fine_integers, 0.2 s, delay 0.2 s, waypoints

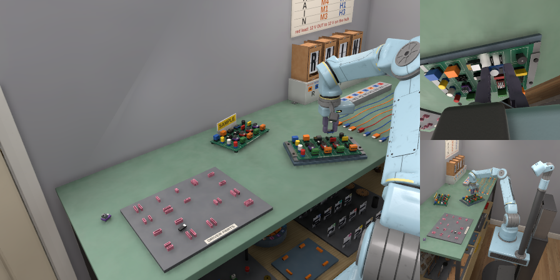R 503 -384 60, 0 -1 -100, -52 -85 1, 21. Base. Camera -110 469 577, 75 -47 -47, -57 -82 -8
50254,-38409,6036,30134,-8509,13,2060,0,0,0

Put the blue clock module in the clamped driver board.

50270,-38494,4568,30111,-8503,24,0,-2,56,0
